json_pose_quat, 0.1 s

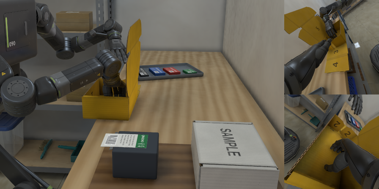R 446 13 837, 1 1 -100, -17 99 1, 63, tips 15 8 124, 21 86 126, 4 86 125, -13 86 121, -27 88 109. L 350 327 905, 11 -22 -97, -45 86 -24, 30, tips 55 -104 74, 27 -144 97, 4 -153 102, -18 -145 97, -40 -123 85. Base. Camera 890 -1153 1302, -25 91 -32, 96 27 1
{"right": {"position": [0.446, 0.013, 0.837], "rotation": [0.004, -0.085, 0.996, 0.003], "gripper": 0.063, "thumb": [0.015, 0.008, 0.124], "index": [0.021, 0.086, 0.126], "middle": [0.004, 0.086, 0.125], "ring": [-0.013, 0.086, 0.121], "little": [-0.027, 0.088, 0.109]}, "left": {"position": [0.350, 0.327, 0.905], "rotation": [0.030, -0.236, 0.964, -0.120], "gripper": 0.030, "thumb": [0.055, -0.104, 0.074], "index": [0.027, -0.144, 0.097], "middle": [0.004, -0.153, 0.102], "ring": [-0.018, -0.145, 0.097], "little": [-0.040, -0.123, 0.085]}, "base": [0.000, 0.000, 0.000]}

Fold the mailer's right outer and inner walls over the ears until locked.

{"right": {"position": [0.445, 0.011, 0.826], "rotation": [0.000, -0.083, 0.997, 0.000], "gripper": 0.060, "thumb": [0.014, 0.010, 0.124], "index": [0.020, 0.085, 0.126], "middle": [0.003, 0.086, 0.126]}, "left": {"position": [0.351, 0.326, 0.903], "rotation": [0.025, -0.233, 0.967, -0.105], "index": [0.027, -0.143, 0.097], "middle": [0.005, -0.153, 0.102]}}
